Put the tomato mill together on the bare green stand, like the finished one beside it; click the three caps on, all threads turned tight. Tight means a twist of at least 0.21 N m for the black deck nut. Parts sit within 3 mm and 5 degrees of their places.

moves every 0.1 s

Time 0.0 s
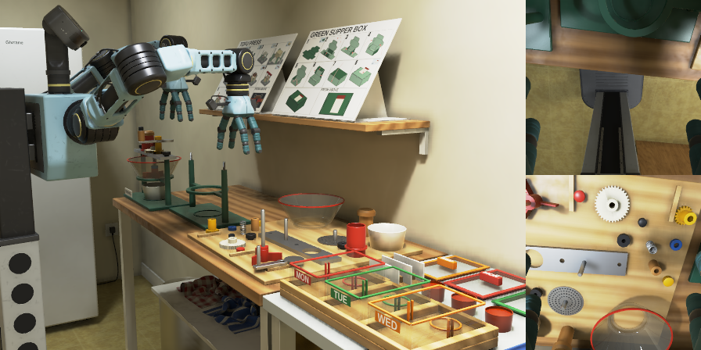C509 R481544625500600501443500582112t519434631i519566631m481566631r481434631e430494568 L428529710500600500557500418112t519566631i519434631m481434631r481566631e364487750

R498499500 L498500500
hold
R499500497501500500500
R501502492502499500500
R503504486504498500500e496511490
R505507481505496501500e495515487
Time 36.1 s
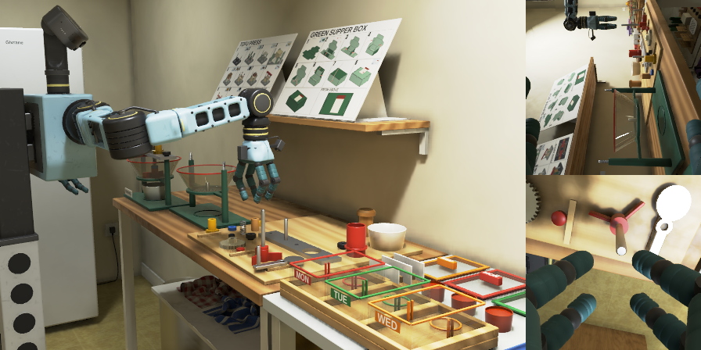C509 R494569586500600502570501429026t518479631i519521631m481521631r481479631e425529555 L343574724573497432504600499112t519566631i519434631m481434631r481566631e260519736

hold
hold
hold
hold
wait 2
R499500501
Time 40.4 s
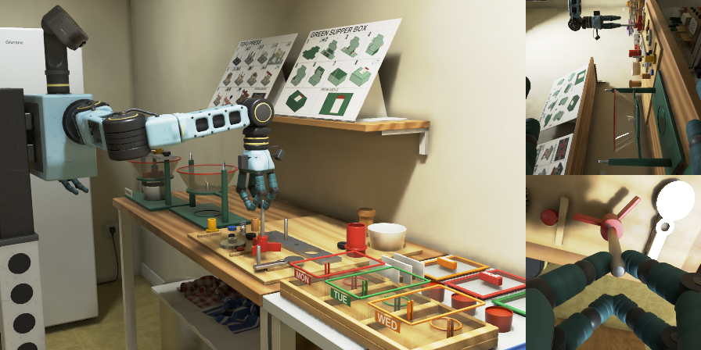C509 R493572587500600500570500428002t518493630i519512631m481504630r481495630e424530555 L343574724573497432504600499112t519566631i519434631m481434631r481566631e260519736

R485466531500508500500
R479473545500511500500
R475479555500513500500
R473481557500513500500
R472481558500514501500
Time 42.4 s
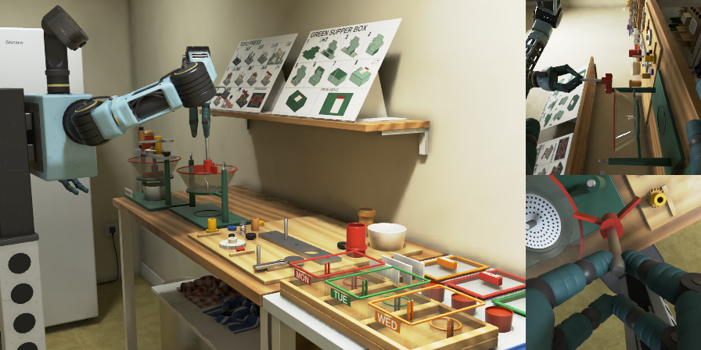C509 R450538682500600499498499400002t519493630i519512631m481504630r481495630e455503606 L343575725573496432504600499112t519566631i519434631m481434631r481566631e260519736

R486496564502515500500
R491501565502515500500
R496506565501514500500
R498510562501514500500
R499520548501511499500t499529481i500455461
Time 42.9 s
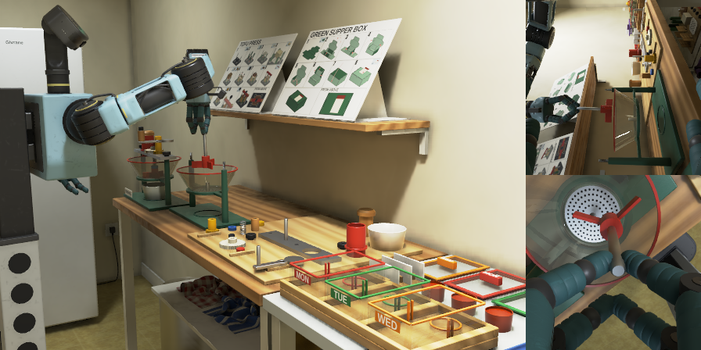C509 R446540710499600499477498403002t519493630i519512631m481504630r481495630e451499633 L343575725573496432504600499112t519566631i519434631m481434631r481566631e260519736

R500529531502507499500
R500532515
R501528505
R501518500
hold
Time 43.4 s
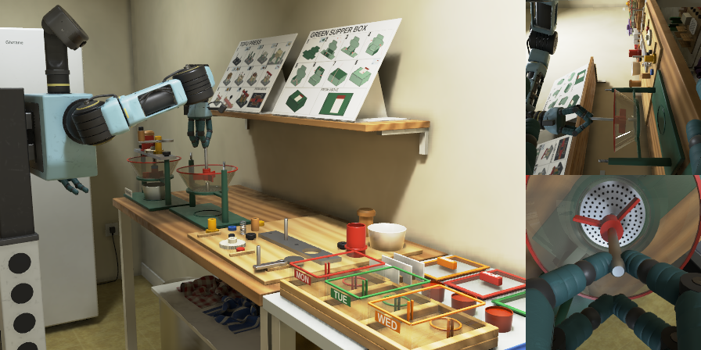C509 R447551716500600500473500404002t518493630i519512631m481504630r481495630e451504639 L343575725573497432504600499112t519566631i519434631m481434631r481566631e260518736

hold
hold
R499499498
hold
hold
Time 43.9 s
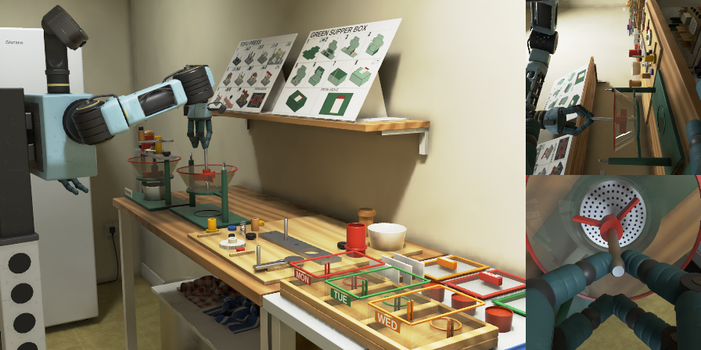C509 R446551716500600500473500404002t518493630i519512631m481504630r481495630e451504639 L343575725573496432504600499112t519566631i519434631m481434631r481566631e260518736

R500499499499500500500
R500500499498499501500
R501501499497498501500
R501501499497497501500
R502501499497497501500
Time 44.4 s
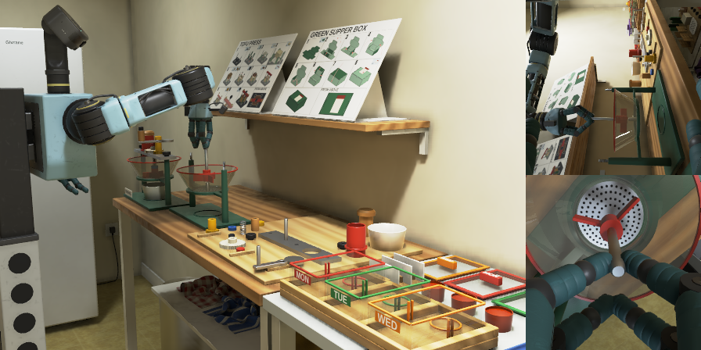C509 R447552716499600497475497403002t518493630i519512631m481504630r481495630e450504641 L343575725573496432504600499112t519566631i519434631m481434631r481566631e260518736

R501501499498497501500
hold
hold
R500501498
R499502498t501528482i500455460
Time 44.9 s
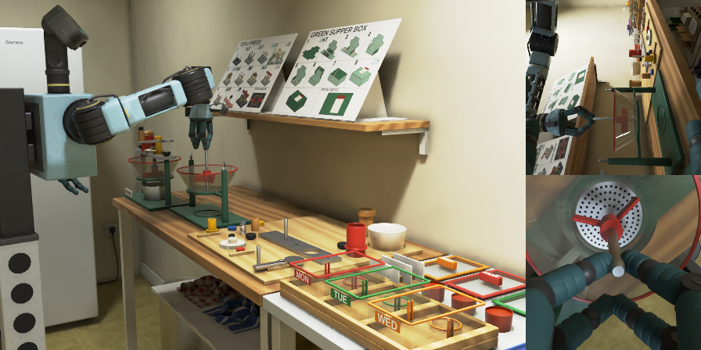C509 R447552716498600495477495403002t518493630i519512631m481504630r481495630e450505642 L343575725573496432504600499112t519566631i519434631m481434631r481566631e260518736

R500504498
R500504499
hold
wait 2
R499499498
hold
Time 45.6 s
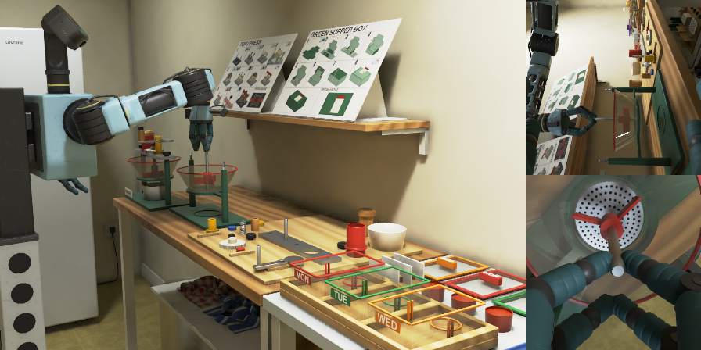C509 R447554716498600495477495403002t519493630i519512631m481504630r481495630e450505642 L343575725573496432504600499112t519566631i519434631m481434631r481566631e260518736

R499503498
R500511498
R500516498
R500516499
R500511499t500515492i500472484m500477485r500523485
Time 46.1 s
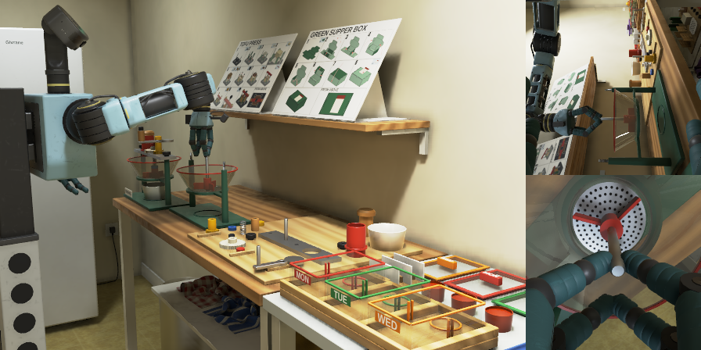C509 R447559716498600495477495403002t519493630i519512631m481504630r481495630e451507642 L343575725573496432504600499112t519566631i519434631m481434631r481566631e260518736

Rt500501500i500501500m500499500r500499500
Rt500498500i500502500m500502500r500498500
R499500498t500496500i500504500m500504500r500496500
Rt500489500i500509499m500512500r500490500
Rt500488500i500510499m500512500r500489500
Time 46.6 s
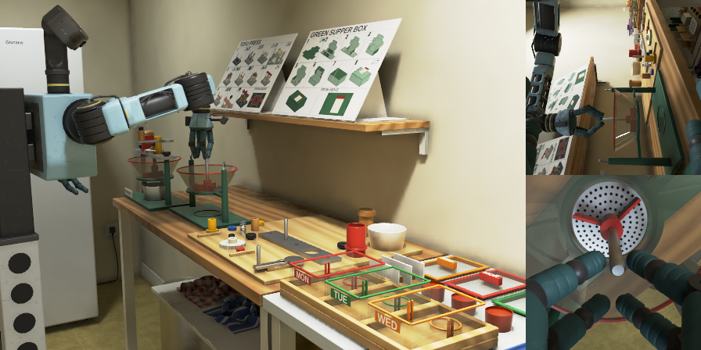C509 R447560716498600495477495403018t518485631i519519631m481512630r481488630e451508642 L343575725573496432504600499112t519566631i519434631m481434631r481566631e260518736

Rt500492501i500505500m500510501r500491501
Rt500497500i500499500r500495501
Ri500498500
Ri500498500m500502500r500498500
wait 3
R500499498
R500499497
hold
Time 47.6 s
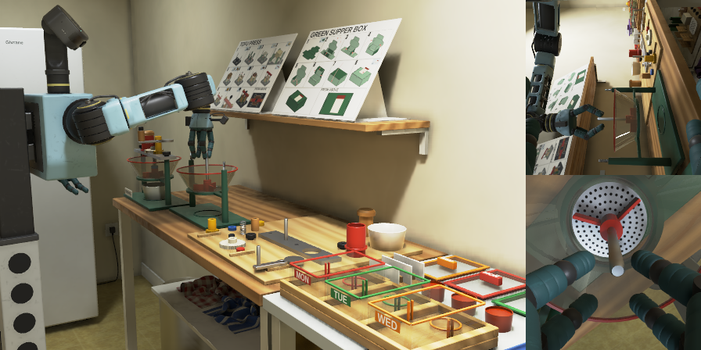C509 R447560716498600495477495403024t519480631i519520631m481520631r481480631e451508642 L343575725573496432504600499112t519566631i519434631m481434631r481566631e260518736

hold
hold
R499490498
R500481496500499500500t500493500i500507500m500507500r500493500
R502478487500494499500
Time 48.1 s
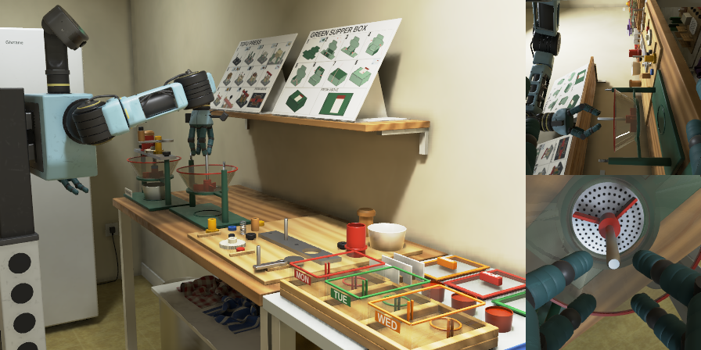C509 R447556715498600495478495403030t519476631i519523631m481523631r481477631e451507641 L343575725573496432504600499112t519566631i519434631m481434631r481566631e260518736

R505483475500488498500
R509495459500479496500e511495462
R512505447501471495500e513498448
R514515440501466494500e513505439
R514521438501463494500
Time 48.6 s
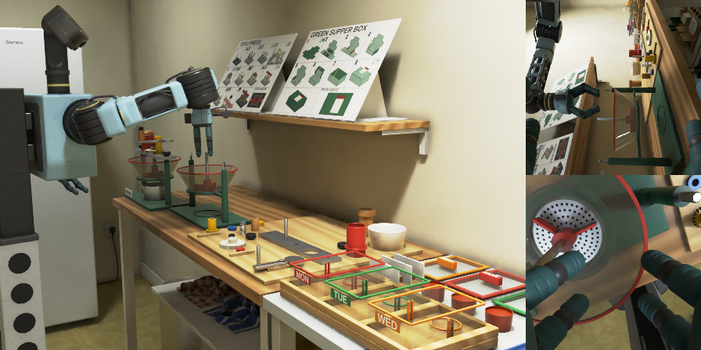C509 R452556696507600498514497401038t519473631i519527631m481527631r481473631e455505624 L343575725573496432504600499112t519566631i519434631m481434631r481566631e260519736

R515526440502462494500
R517531443502460494500
R519539449503459495500
R522544456504459495500
R525549465505460496500
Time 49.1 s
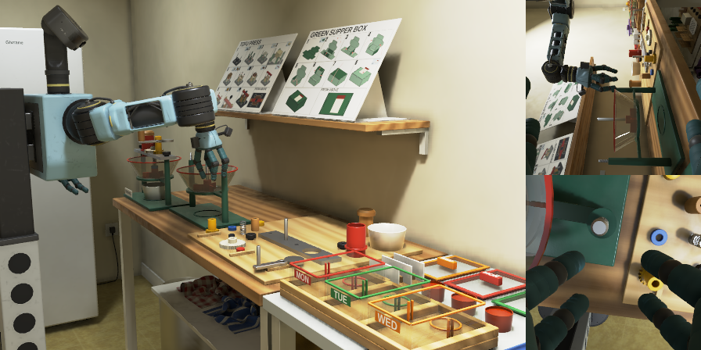C509 R461572675513599510568498426038t519473631i519527631m481527631r481473631e456516595 L343575725573497432504600499112t519566631i519434631m481434631r481566631e260519736

R528551472505461497500
R531552479506463497500
R531549485506466498500
R527540489505473498500
R520529493503481498500
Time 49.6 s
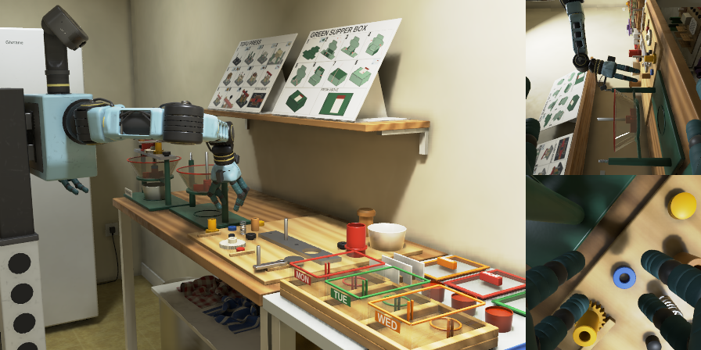C509 R473592668508597523595500468038t519473631i519527631m481527631r481473631e451526582 L343575725573497432504600499112t519566631i519434631m481434631r481566631e260519736

R511516496502489499500
R505506498
hold
hold
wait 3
R498499501
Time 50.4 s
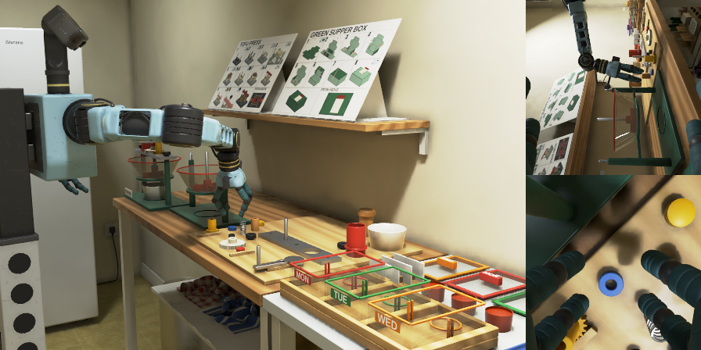C509 R475595667507597525597500474038t519473631i519527631m481527631r481473631e451527581 L343575725573497432504600499112t519566631i519434631m481434631r481566631e260519736

hold
hold
hold
hold
R499508500e502499502
R499516500e503500504
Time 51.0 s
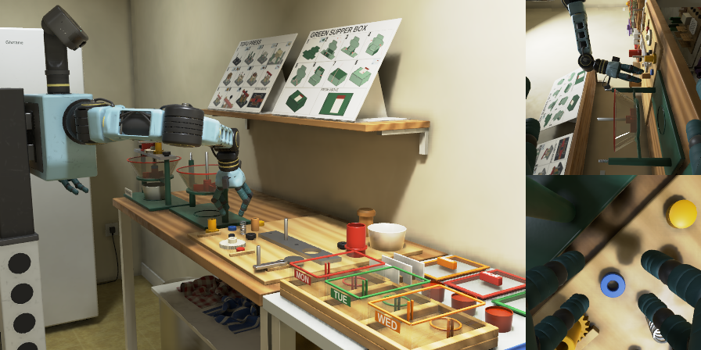C509 R475595667507597525597500474038t519473631i519527631m481527631r481473631e451527581 L343575725573497432504600499112t519566631i519434631m481434631r481566631e260519736

R499521500
R499521500
R499519499
R499516499
R499511499
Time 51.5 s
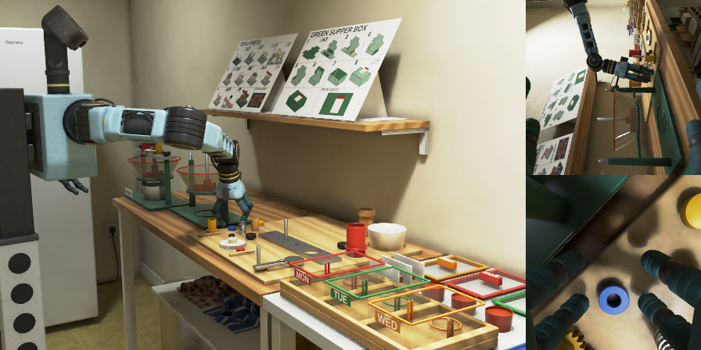C509 R475604668507597525597500474038t519473631i519527631m481527631r481473631e452528583 L343575725573497432504600499112t519566631i519434631m481434631r481566631e260519736

hold
hold
Rt500504500i500495500m500495500r500504500
Rm500495500
R500501499t500504500i500495500
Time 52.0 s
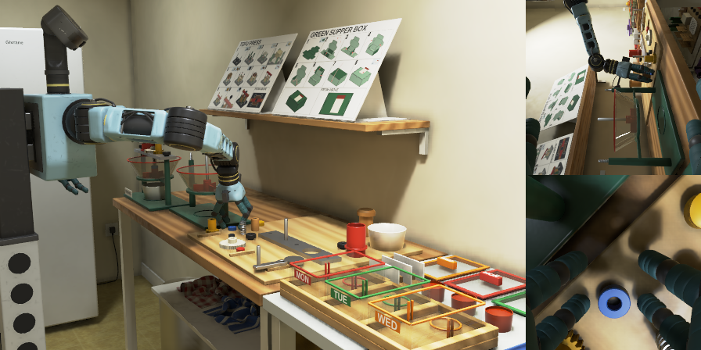C509 R475605668507597525597500474032t519476631i519524631m481526631r481474631e452529584 L343575725573496432504600499112t519566631i519434631m481434631r481566631e260519736

Rt500504500i500495500m500495500r500504500
Rt500504500i500495500r500504500
Rt500504500i500495500m500495500r500504500
Rt500504500i500495500r500504500
Rt500504500i500495500m500495500r500504500
